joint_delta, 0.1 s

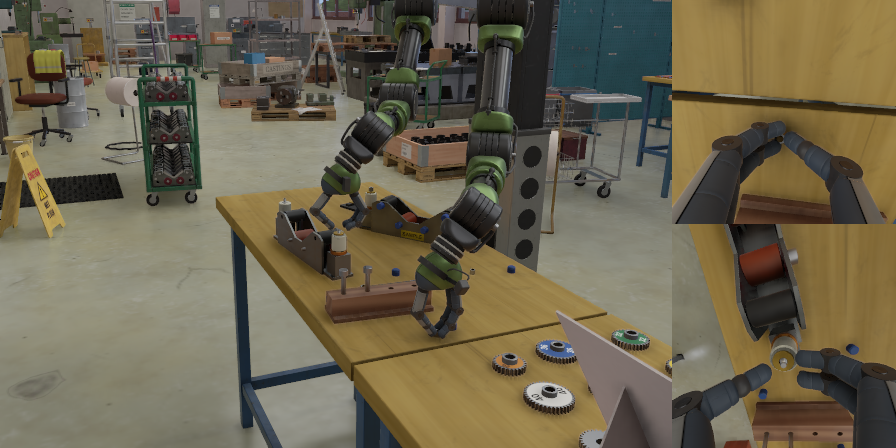R joints -54 43 50 -37 -71 -118, 530 280 116, 3 -2 -100, -100 6 -3, 23, tips 0 -20 129, 12 19 131, -12 19 131. L joints 52 24 66 34 -68 120, 473 638 19, -1 -1 -100, 100 -2 -1, 0, tips 0 8 145, 12 -7 147, -12 -10 146. Torso joints 749. Base. Camera 1073 1641 595, -35 -89 -30, -93 37 0

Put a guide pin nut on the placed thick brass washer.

R500498528505479484501t500500500i500500500m500500500 Lt500493496i500506497m500507497 B500500500
